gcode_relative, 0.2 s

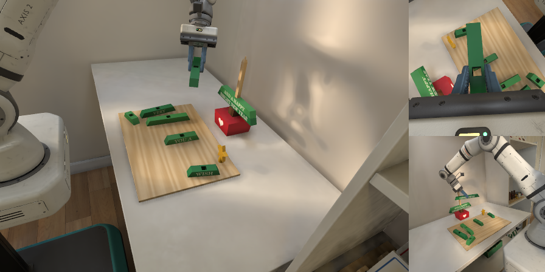R 576 80 252, -26 -51 -82, -89 46 0, 25. Base. Camera 276 -553 529, 39 69 -61, 90 -43 9

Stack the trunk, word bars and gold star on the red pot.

G91 G1 X21.8 Y-5.6 Z33.8 A0.2 B0.1 C11.4 S0.0
